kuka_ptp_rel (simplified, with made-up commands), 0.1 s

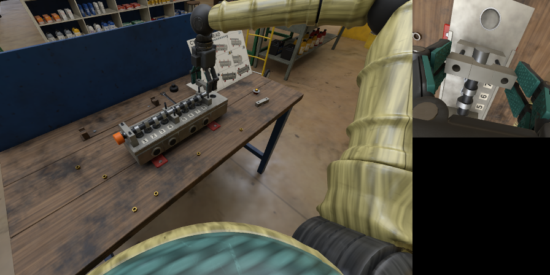R joints 130 46 52 101 -65 -78 -67, 748 -277 187, 1 0 -100, -94 -34 -1, 85. Torso joints 583. Base. Camera 124 -31 571, 63 -26 -73, -38 -92 0

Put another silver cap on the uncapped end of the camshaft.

PTP_REL {A1 -0.15, A2 -0.11, A3 -0.05, A4 -0.10, A5 -0.05, A6 0.15, A7 -0.01}
GRIP(78.5)
